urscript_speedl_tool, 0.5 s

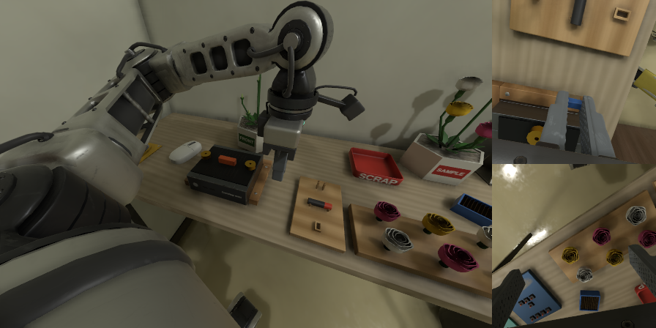R 346 96 41, 0 100 0, -77 0 64, 110. L 66 221 241, 1 100 0, -36 0 -93, 14. Base. Head 40 40. Camera 1119, 0 64 76, 100 0 0

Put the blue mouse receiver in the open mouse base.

speedl(in_tool([0.000, 0.000, 0.000, 0.00, 0.00, 0.00]), a=5) # right
rq_move(0) # right
speedl(in_tool([-0.225, -0.063, -0.030, -0.01, -0.01, -0.02]), a=5) # left
rq_move(254) # left
set_base([0.000, 0.000, 0.000])
set_head([0.00, 0.00])
